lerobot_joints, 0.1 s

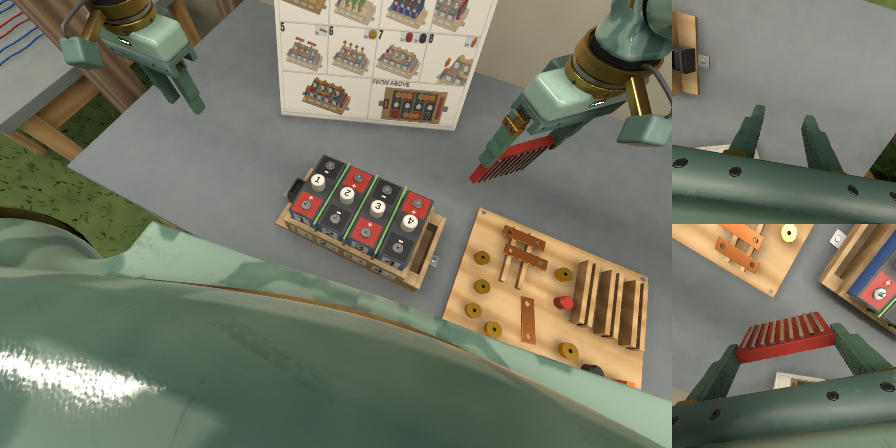R joints 88 39 -75 111 130 -126 79, 446 -159 177, 2 0 -100, -59 81 -1, 99. L joints 91 80 -80 124 130 -115 74, 373 368 174, 0 0 -100, 13 99 0, 42. Torso joints 343. Base. Head 19 68. Camera 119 19 496, 36 12 -92, 32 -95 0
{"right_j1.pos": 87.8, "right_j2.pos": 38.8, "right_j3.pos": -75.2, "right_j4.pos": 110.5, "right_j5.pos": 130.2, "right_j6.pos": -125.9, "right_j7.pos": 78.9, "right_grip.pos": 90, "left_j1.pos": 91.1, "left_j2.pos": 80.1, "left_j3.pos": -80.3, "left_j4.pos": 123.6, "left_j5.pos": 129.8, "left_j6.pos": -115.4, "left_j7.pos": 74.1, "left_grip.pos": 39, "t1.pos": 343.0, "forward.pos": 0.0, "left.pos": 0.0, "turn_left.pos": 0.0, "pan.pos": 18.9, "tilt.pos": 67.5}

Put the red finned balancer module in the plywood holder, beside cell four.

{"right_j1.pos": 89.3, "right_j2.pos": 37.2, "right_j3.pos": -74.8, "right_j4.pos": 120.0, "right_j5.pos": 135.4, "right_j6.pos": -127.5, "right_j7.pos": 74.6, "right_grip.pos": 81, "left_j1.pos": 91.0, "left_j2.pos": 80.1, "left_j3.pos": -80.3, "left_j4.pos": 123.6, "left_j5.pos": 129.7, "left_j6.pos": -115.3, "left_j7.pos": 74.1, "left_grip.pos": 39, "t1.pos": 343.1, "forward.pos": 0.0, "left.pos": 0.1, "turn_left.pos": 0.0, "pan.pos": 18.9, "tilt.pos": 67.5}
